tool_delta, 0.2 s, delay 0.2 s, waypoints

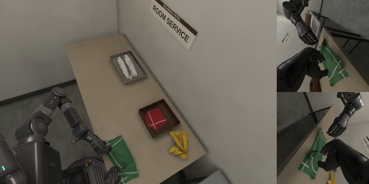R -49 998 59, 52 80 30, -45 -4 89, 28, tips 15 26 124, 21 68 126, 4 68 125, -13 69 121, -27 71 110. L -134 1000 226, 56 80 23, -44 5 90, 32, tips 15 -24 124, 21 -70 125, 4 -70 125, -12 -71 121, -27 -72 110. Base. Camera 1875, 7 82 56, 100 -8 0

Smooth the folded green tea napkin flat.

R484499492500518501509t500495500i500505500m500505500r500505500l500505499 L489499486499517500506t500502500i500498500m500497500r500498500l500497500 B500500500
